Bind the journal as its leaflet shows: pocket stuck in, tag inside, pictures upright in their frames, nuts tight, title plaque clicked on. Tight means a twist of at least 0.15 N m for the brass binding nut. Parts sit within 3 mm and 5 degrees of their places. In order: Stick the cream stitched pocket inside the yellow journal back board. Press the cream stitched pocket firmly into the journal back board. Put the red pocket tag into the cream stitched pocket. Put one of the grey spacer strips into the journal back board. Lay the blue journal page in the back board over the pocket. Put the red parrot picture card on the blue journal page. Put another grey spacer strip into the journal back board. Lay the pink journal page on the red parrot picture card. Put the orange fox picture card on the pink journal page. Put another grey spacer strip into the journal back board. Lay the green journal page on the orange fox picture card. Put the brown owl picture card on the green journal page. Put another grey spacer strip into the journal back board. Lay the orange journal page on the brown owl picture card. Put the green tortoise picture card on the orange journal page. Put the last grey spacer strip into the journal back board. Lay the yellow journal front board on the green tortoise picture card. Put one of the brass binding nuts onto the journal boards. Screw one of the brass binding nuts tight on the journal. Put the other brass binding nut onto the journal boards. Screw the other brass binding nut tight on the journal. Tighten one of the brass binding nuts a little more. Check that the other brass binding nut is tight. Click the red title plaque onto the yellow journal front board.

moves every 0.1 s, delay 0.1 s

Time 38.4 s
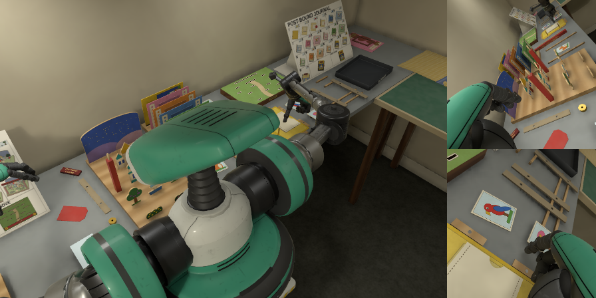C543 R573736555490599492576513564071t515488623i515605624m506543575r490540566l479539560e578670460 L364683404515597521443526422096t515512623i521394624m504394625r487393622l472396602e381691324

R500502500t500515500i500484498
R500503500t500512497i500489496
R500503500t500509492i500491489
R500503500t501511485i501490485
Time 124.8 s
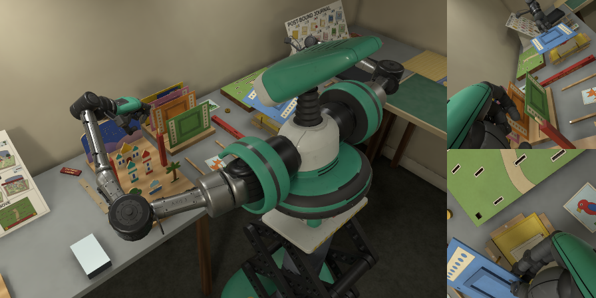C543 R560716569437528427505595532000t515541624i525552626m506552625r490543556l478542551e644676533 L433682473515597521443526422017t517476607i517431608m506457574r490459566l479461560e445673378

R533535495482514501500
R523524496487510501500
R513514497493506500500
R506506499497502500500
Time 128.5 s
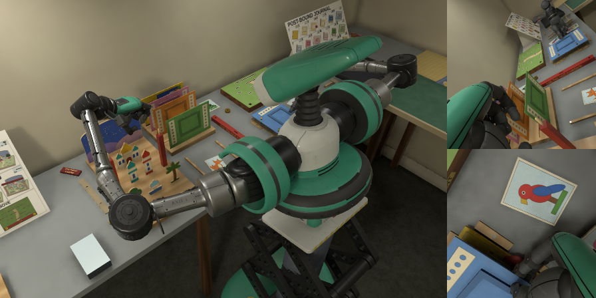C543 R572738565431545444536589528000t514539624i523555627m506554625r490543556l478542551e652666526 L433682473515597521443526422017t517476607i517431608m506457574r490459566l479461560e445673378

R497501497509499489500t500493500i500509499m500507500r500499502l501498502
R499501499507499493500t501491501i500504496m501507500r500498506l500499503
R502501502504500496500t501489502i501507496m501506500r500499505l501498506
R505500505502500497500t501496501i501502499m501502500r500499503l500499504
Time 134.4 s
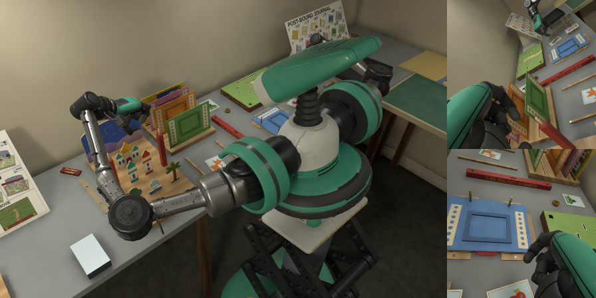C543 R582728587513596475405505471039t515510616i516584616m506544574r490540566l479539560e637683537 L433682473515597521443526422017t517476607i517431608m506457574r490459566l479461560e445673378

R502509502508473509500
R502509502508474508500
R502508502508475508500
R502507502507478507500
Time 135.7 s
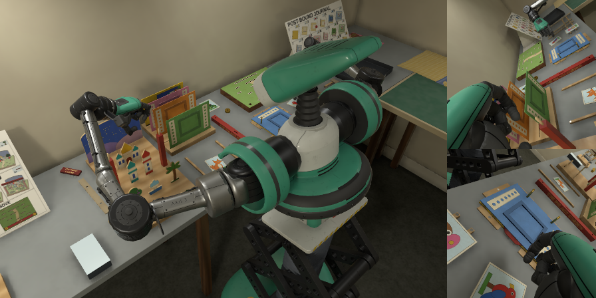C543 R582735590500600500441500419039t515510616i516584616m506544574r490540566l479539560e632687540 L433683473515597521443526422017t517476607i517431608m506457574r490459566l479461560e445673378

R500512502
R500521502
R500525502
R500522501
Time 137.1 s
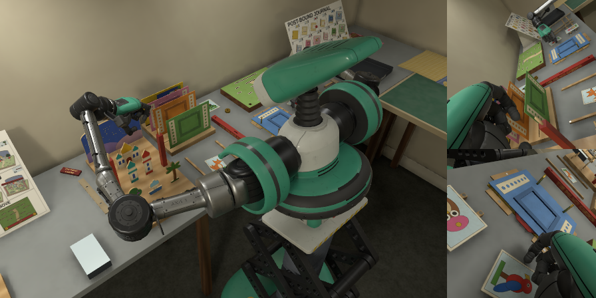C543 R582746591500600500441501419039t515510615i515584616m506544574r490540566l479539560e629691540 L433683473515597521443526422017t517476607i517431608m506457574r490459566l479461560e445673378

R500507499t500503500i500497500
R500503499t499504502i500496502m500500497r500501498l500501498
R500503499i501494502r500500497l501500497
Rt500505499i501496499m500500497r500500497l501500497
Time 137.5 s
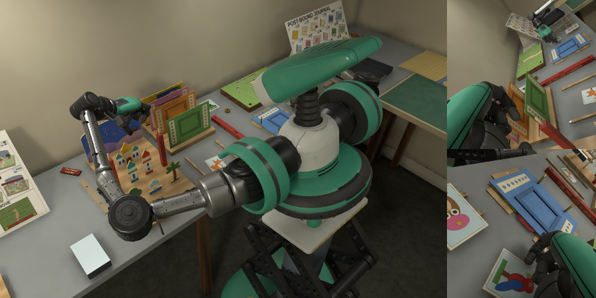C543 R582747590500600500441500419033t516513611i515580612m506544572r490540565l479539558e629692540 L433682473515597521443526422017t517476607i517431608m506457574r490459566l479461560e445673378

Rt500506499i501496499m500500497r500500497l501500497
Rt500507499i501495499m500500497r500500497
R500505500
Rt499505500i500496500m500500497r500501498l500501499
hold
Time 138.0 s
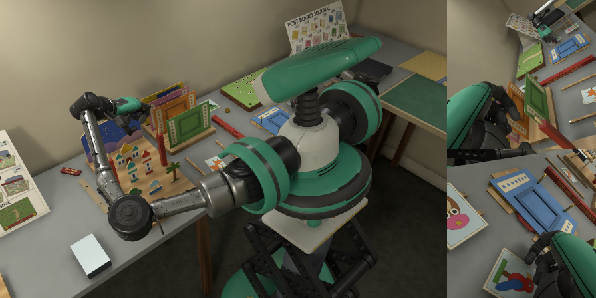C543 R582747591500600500441500419034t516513610i516580611m506544568r491540561l479539555e629692540 L433682473515597521443526422017t517476607i517431608m506457574r490459566l479461560e445673378

hold
Rm500500501
hold
hold
R500504500
R500503500
hold
R500502500
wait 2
R500501500
R500500500
R500499500
R500497500t499506499i501495499r499501500
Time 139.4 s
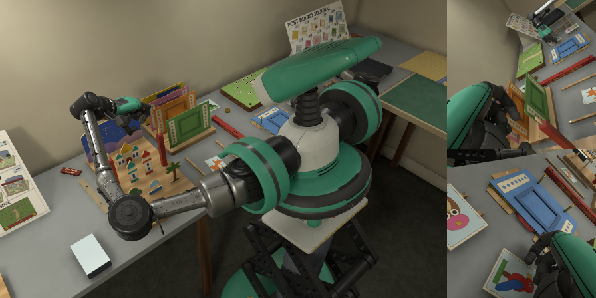C543 R582747590500600500441500419033t516513611i515580611m506544567r491541560l479540554e629692540 L433682473515597521443526422017t517476607i517431608m506457574r490459566l479461560e445673378

R500495500i501494499m500500499r499501499l500501499
R500494500t500507499i501493498m500501498r499501498
R500492500t500508499i501492498r500501498l500501498
R500491500m500501497r500501498
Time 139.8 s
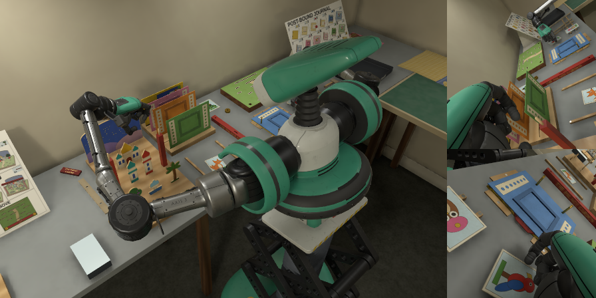C543 R582745590500600500441500419033t515514611i515580612m506544566r490542559l478541553e629691540 L433682473515597521443526422017t517476607i517431608m506457574r490459566l479461560e445673378

Rr500501498l500500498
R500498500
hold
hold
R500497498
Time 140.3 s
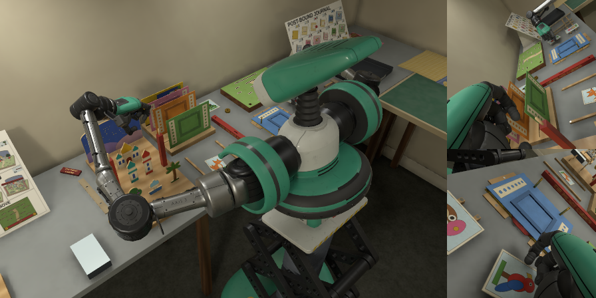C543 R582743591500600500441500419034t515514611i515580611m506545564r490543556l478541551e630691540 L433682473515597521443526422017t517476607i517431608m506457574r490459566l479461560e445673378

R498494496
R495485490500502500500e512490496
R490476484500505500500
R485469475500507500500
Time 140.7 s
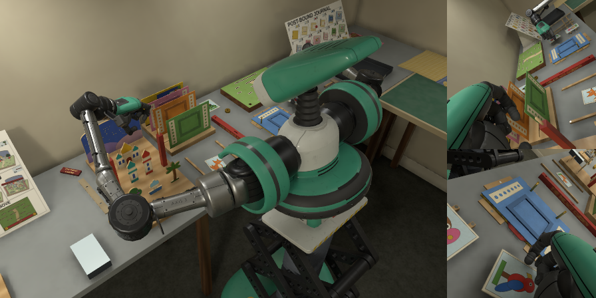C543 R581741589500600500441500420034t515514611i515580611m506545564r490543556l478541551e632689539 L433683473515597521443526422017t517476607i517431608m506457574r490459566l479461560e445673378

R481469467500508500500
R477477460500508500500
R475490456499508500500
R474507456499508500500
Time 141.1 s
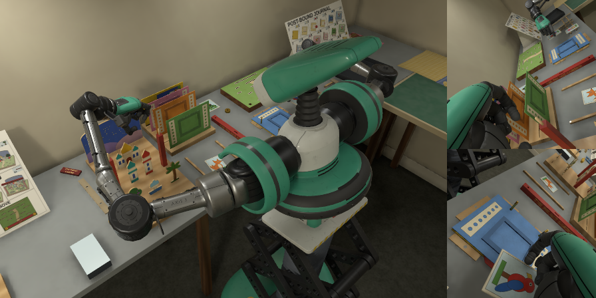C543 R572729574501600501432501427034t515514611i515580611m506545564r490543556l478541551e641682535 L433682473515597521443526422017t517476607i517431608m506457574r490459566l479461560e445673378

R476520459499508501500
R480526465499508501500
R485526473499506501500t501508498m500500499
R491518484500504501500
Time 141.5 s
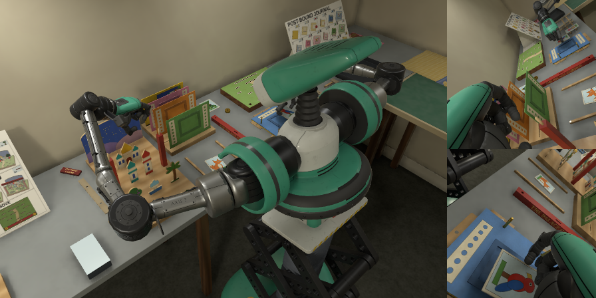C543 R563737559501600500424501435034t515514611i515580611m506545564r490543556l478541551e646677531 L433683473515597521443526422017t517476607i517431608m506457574r490459566l479461560e445673378

R496511492
hold
R499501499
hold
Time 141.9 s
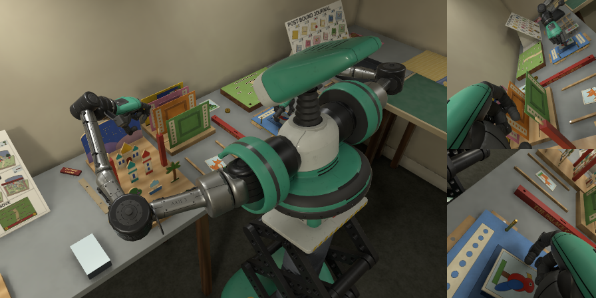C543 R562741556501600500423500437034t515514610i515580611m506545563r490543556l478541551e647677531 L433682473515597521443526422017t517476607i517431608m506457574r490459566l479461560e445673378

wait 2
R500501501
R500503501
R499505502
R499506502
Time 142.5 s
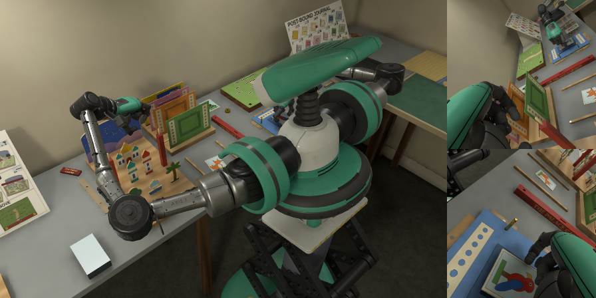C543 R561741556501600500423500437034t516514610i515580612m506545563r490543556l478541551e646677531 L433682473515597521443526422017t517476607i517431608m506457574r490459566l479461560e445673378

R499505501
R500504500
R500503500
hold
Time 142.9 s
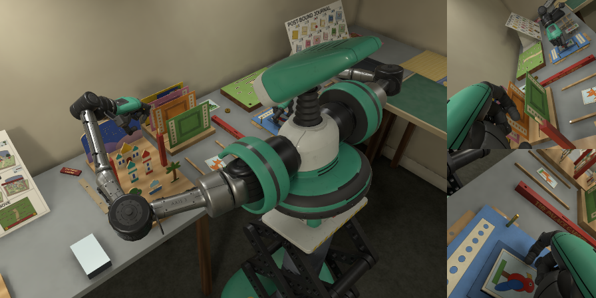C543 R561744557501600500423500437034t516514610i515580612m506545563r490543556l478541551e646679531 L433683473515597521443526422017t517476607i517431608m506457574r490459566l479461560e445673378

hold
R500500500
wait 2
R500498500t500504500i500496499
R500497500t499500500i500499500
R500497500t500499502i500501502
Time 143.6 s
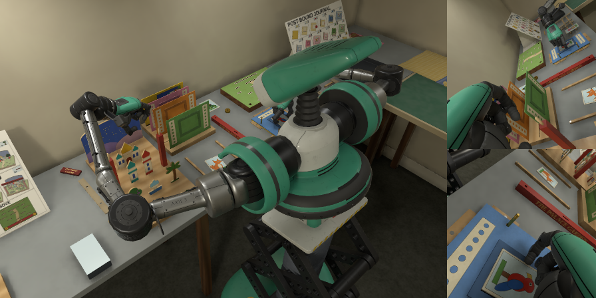C543 R561744557501600500423500437034t515513611i515580611m506545563r490543556l478541551e646679532 L433683473515597521443526422017t517476607i517431608m506457574r490459566l479461560e445673378

R500496500t500498503i500502504
R500491500t500497505i500504505m500500501r500500501l500500501
R500485500m500499505r500499502l500500503
R500479499t500498502m500500506r500498506l500499503
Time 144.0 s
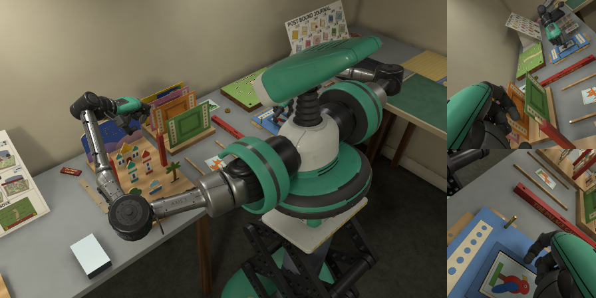C543 R561741557501600500423500437038t515511615i515583616m506545563r490543557l478541552e646678531 L433683473515597521443526422017t517476607i517431608m506457574r490459566l479461560e445673378

R500475499m500500506r500499504l501498505
R501476500m500500506l501499503
R501481501m500499505r500500502l500500503
R500490500l500500502
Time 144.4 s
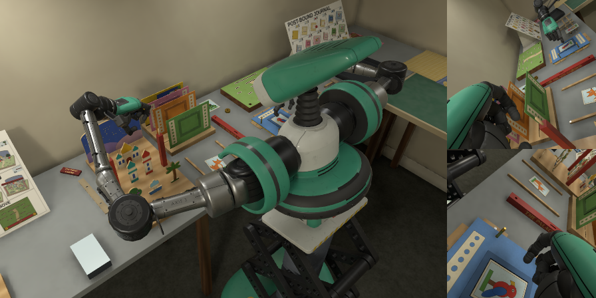C543 R561732557500600500423500437039t515509616i515584617m506544572r490541562l478540556e647676531 L433682473515597521443526422017t517476607i517431608m506457574r490459566l479461560e445673378

R500496500r500500502
Ri500501500m500500501r500500502l501500501
Rr500500502l501500501
hold
R501500501t500505492i500495492r500499502l500499501
R503500502t501511491i501489491r500499501
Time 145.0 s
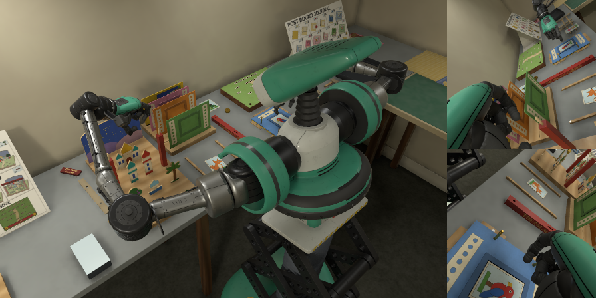C543 R561730557501600500423500437040t515509616i515585617m506544574r490541565l479540559e647675531 L433683473515597521443526422017t517476607i517431608m506457574r490459566l479461560e445673378

R509501506t501511492i501489492
R518501512t502509497i502490498
R528502519t500502499i500498499
R537503525t501508497i501493497m500500498r500500498l501501498
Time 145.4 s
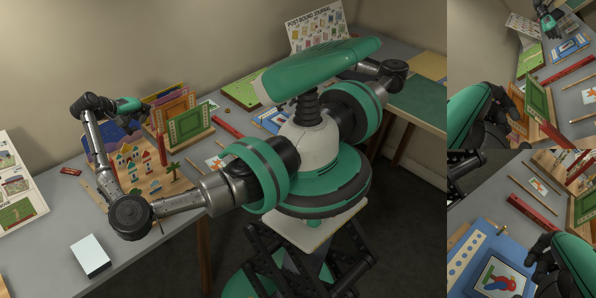C543 R565730559500600500423500437021t516521607i517572608m506544574r490540566l478539560e648673530 L433683473515597521443526422017t517476607i517431608m506457574r490459566l479461560e445673378

R544505530t500500499i500498500m501500500r500500501l501500500
R547505532500499500500t501500500i500498501m500500501r500500501
R548505533t500500501i500498500m500500501r500500501l500500501
R548504533t501509498i502490496m500500497r500500497l500501498
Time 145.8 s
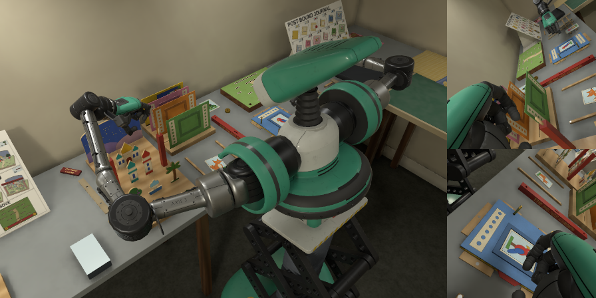C543 R581732571500600500423500436017t517524605i517568607m507543574r490540566l479539559e650669528 L433682473515597521443526422017t517476607i517431608m506457574r490459566l479461560e445673378

R549504533t500501500i500499500m499500500r500500499l500501500
R548504533t500499501i499503502m500500501r500500501l500500501
R547505533
R545505533r500500501
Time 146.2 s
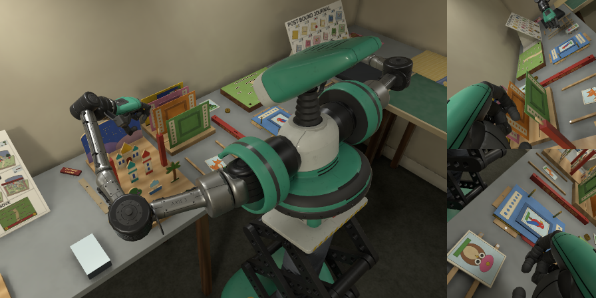C543 R601734584500600500423500436012t517527606i518565607m506543574r490540565l479540559e649671529 L433682473515597521443526422017t517476607i517431608m506457574r490459566l479461560e445673378

R541504529i500501500
R534503524
R523502516e483510512
R512501509
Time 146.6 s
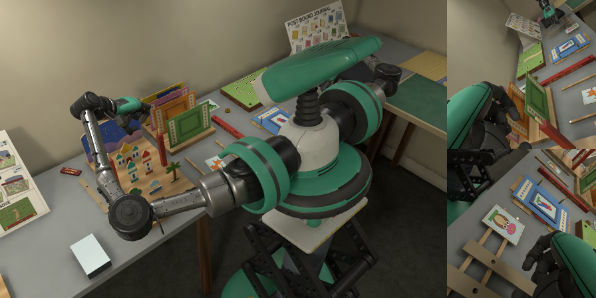C543 R618735596499600500423499436015t517526607i517568608m506543574r490540566l479539560e643681534 L433682473515597521443526422017t517476607i517431608m506457574r490459566l479461560e445673378

R505500504
hold
R500500500500500500500
hold
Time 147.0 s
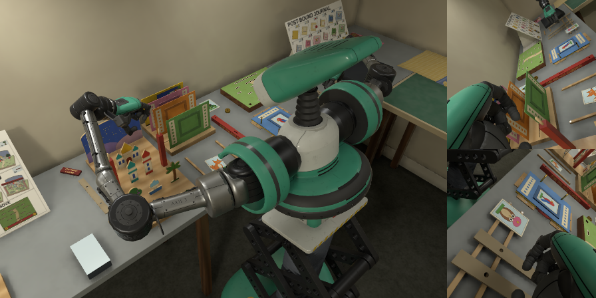C543 R622736598500600500423500436015t517526607i517568608m506543574r490540566l479539560e640682536 L433683473515597521443526422017t517476607i517431608m506457574r490459566l479461560e445673378

hold
R500505500
R501511499
R501519499
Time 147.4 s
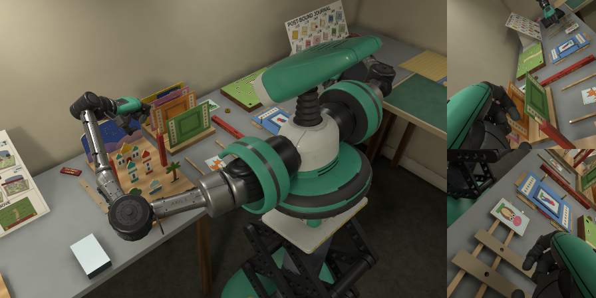C543 R622737598500600500423500436015t517526607i517568608m506543574r490540566l479539560e640682536 L433682473515597521443526422017t517476607i517431608m506457574r490459566l479461560e445673378

R501522499
R500520500
R501514500
R500509500
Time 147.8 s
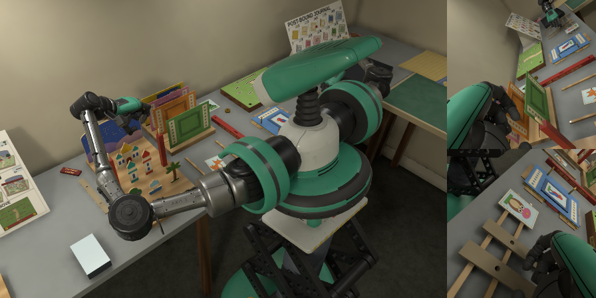C543 R622745598500600500423500436015t517526607i517568608m506543574r490540566l479539560e638685536 L433683473515597521443526422017t517476607i517431608m506457574r490459566l479461560e445673378

R500505500
hold
hold
R500501500t500503500i500497500
Rt500505500i500495500
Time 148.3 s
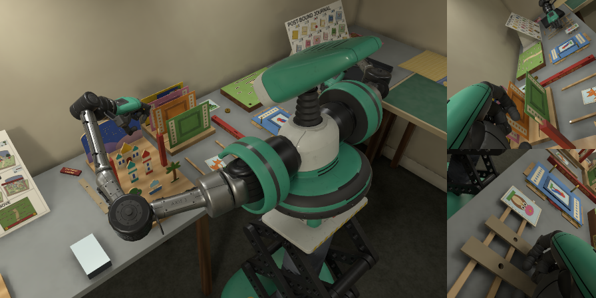C543 R622747598500600500423500436015t517526607i517568608m506543574r490540566l479539560e637686537 L433682473515597521443526422017t517476607i517431608m506457574r490459566l479461560e445673378

hold
R501500500i500495500
Ri501495500
Rt500498500i500499500
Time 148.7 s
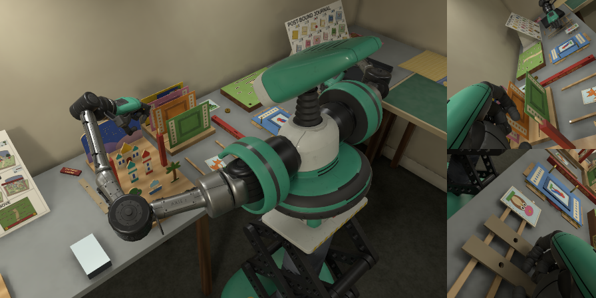C543 R622747598500600500423499436008t517530607i518564608m506543574r490540566l479539560e637686537 L433683473515597521443526422017t517476607i517431608m506457574r490459566l479461560e445673378

Rt500500498i500498498m500500499r500500499l500500499
Rt500502498i500497498m500500497r500500497l500500497
Rt501504498i501496498
Rt501503499i501495499m500500497r500500497l501500497
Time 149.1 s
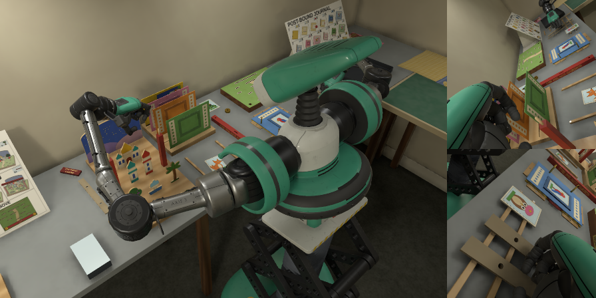C543 R622747598500600500423500436009t517529606i518563607m506544573r490540565l478539559e638686536 L433683473515597521443526422017t517476607i517431608m506457574r490459566l479461560e445673378

Rt501504499m500500497r500500497l501501498
Ri501494498m500500497r500500497l501501498
Rt501505498i501493497m500500497r500500497l500500498
R500500500m500500497l500500498
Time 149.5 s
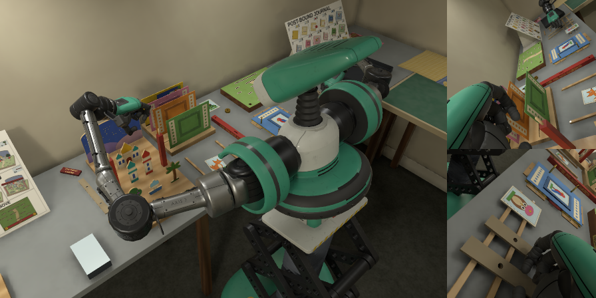C543 R622747598500600500423500436008t517530606i518563608m506544569r490540561l479540555e638686536 L433683473515597521443526422017t517476607i517431608m506457574r490459566l479461560e445673378

R500499500t501506497m500500497r500501497l500500498
R500498500
R500496500m500501497l500501498
R500494500
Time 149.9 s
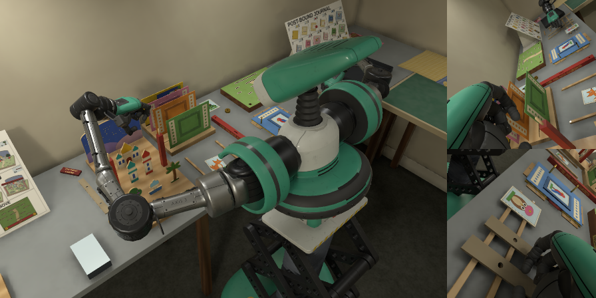C543 R622746598500600500423500436008t518530607i518563608m506544565r490541558l479540553e638685536 L433683473515597521443526422017t517476607i517431608m506457574r490459566l479461560e445673378

R500492500t500506497r500501499
R498490498
R494488495
R486488489r499501499l500501499
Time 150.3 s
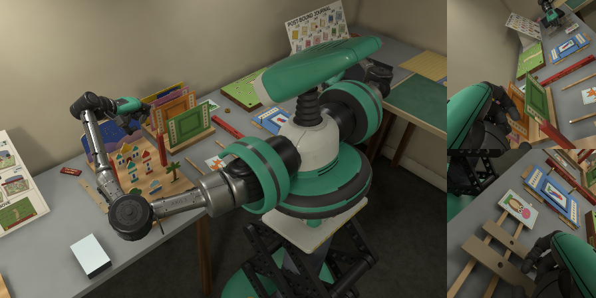C543 R622743598500600500423500436008t518530607i518563608m506545563r490541557l478541552e639684536 L433682473515597521443526422017t517476607i517431608m506457574r490459566l479461560e445673378

R475489480501500500500
R465492472501500501500
R458494466
R454496464
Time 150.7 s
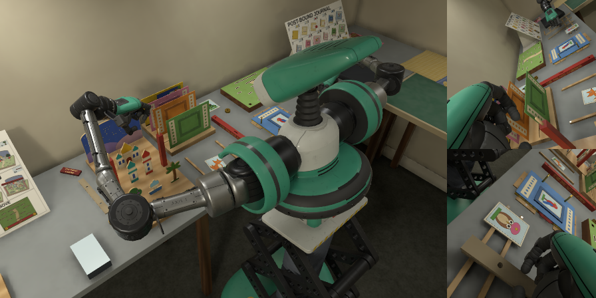C543 R615740593501600501423501436008t518530607i518563608m506545563r490542556l478542551e647676531 L433682473515597521443526422017t517476607i517431608m506457574r490459566l479461560e445673378

R452496462500501502500
R452497462
R452496463501500502500
R452496463
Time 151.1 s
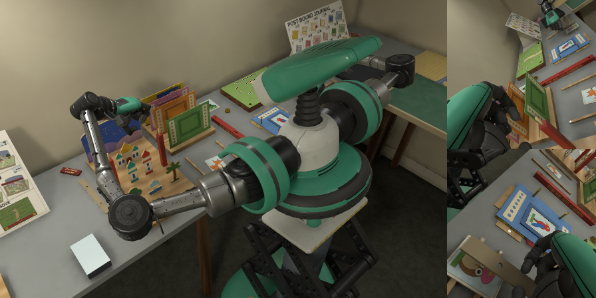C543 R594738576500600502423501436008t518530607i518563608m506545563r490542556l478542551e651666527 L433683473515597521443526422017t517476607i517431608m506457574r490459566l479461560e445673378

R452495463
R452496463500501502500
R452496463
R453496464501500502500
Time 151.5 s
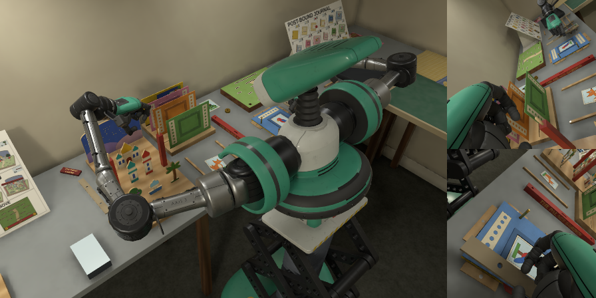C543 R577737563499600502423501436008t518530607i518563608m506545563r490542556l478542551e651666526 L433682473515597521443526422017t517476607i517431608m506457574r490459566l479461560e445673378

R453495465
R458496468501500502500
R465497473
R476498481
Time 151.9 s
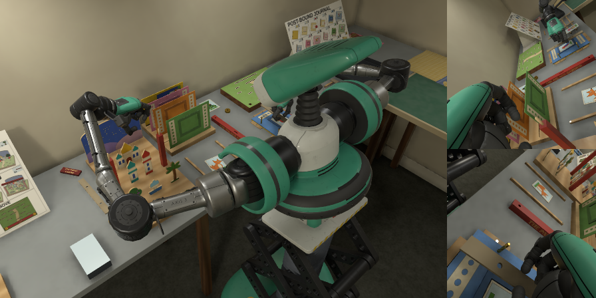C543 R556735547497600503423500436008t518530607i518563608m506545563r490542556l478542551e648674530 L433683473515597521443526422017t517476607i517431608m506457574r490459566l479461560e445673378

R486498490
R494499495
hold
hold
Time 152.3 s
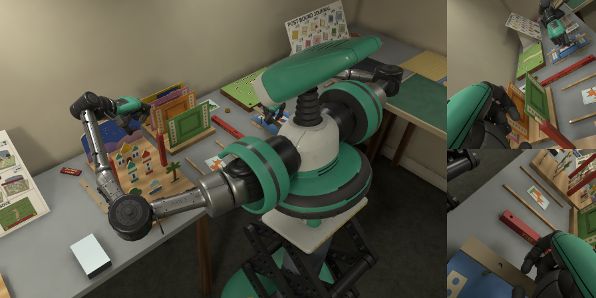C543 R549735542496600504423499436008t518530607i518563608m506545563r490542556l478542551e645680532 L433683473515597521443526422017t517476607i517431608m506457574r490459566l479461560e445673378

hold
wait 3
R500500501
hold
hold
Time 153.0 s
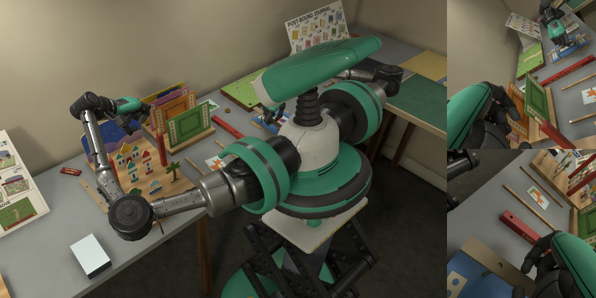C543 R549735542496600503423499436008t518530607i518563608m506545563r490542556l478542551e645680532 L433683473515597521443526422017t517476607i517431608m506457574r490459566l479461560e445673378

hold
R500502499500499498500
R499504499499498497500
R499506500499498497500
R500506500499498498500
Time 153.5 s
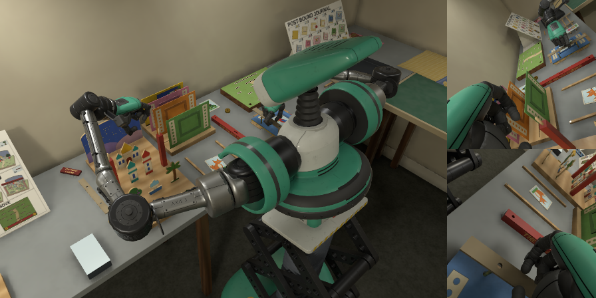C543 R548736542499600502424501435008t518530607i518563608m506545563r490542556l478542551e644682532 L433682473515597521443526422017t517476607i517431608m506457574r490459566l479461560e445673378

R500507500
R500507499
R500509499e499500501
R500511500e499500501
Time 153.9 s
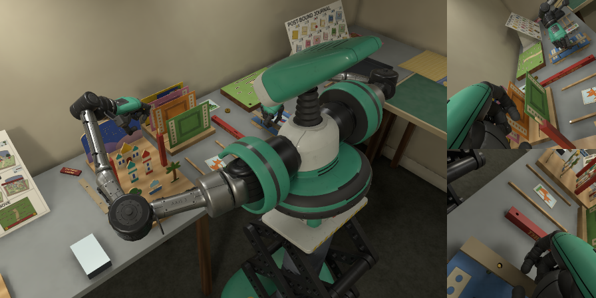C543 R548739542500600502425501434008t518530607i518563608m506545563r490542556l478542551e643684533 L433682473515597521443526422017t517476607i517431608m506457574r490459566l479461560e445673378

R500513501
R500513500
R501511499t499506497r500501500
R500508500
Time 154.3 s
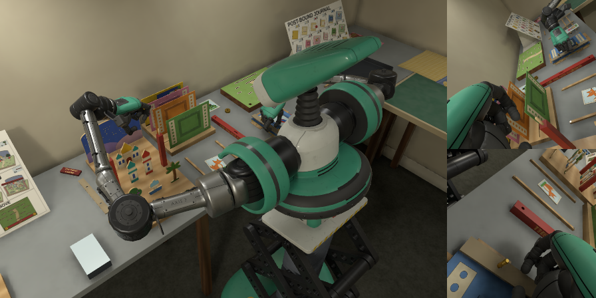C543 R548744542500600502425501434008t518530607i518563608m506545563r490542556l478542551e642685533 L433682473515597521443526422017t517476607i517431608m506457574r490459566l479461560e445673378

R500504500
hold
hold
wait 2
R500499500t500503498i501496498
